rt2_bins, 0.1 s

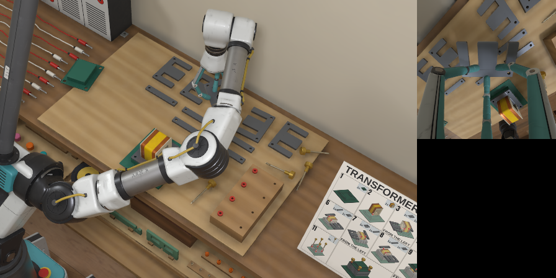R 684 -276 948, 2 -1 -100, -93 -38 -2, 30, tips 0 -24 197, 23 16 198, -10 7 196. Base. Camera -334 -905 2343, 51 31 -80, 59 -80 6

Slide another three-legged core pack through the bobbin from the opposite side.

0 119 125 128 127 127 152 157 128 128 128 128 128 128 128 128 128 128 128 128
